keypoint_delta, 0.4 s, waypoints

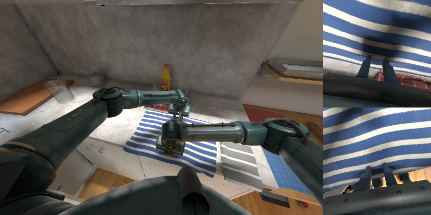R 40 500 240, 5 98 18, 96 0 -28, 30. L 103 498 457, 7 96 26, -96 -1 28, 30. Base. Head 12 42. Camera 1431, 0 67 74, 100 0 0

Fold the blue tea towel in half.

R501504500 L500505502 E501500
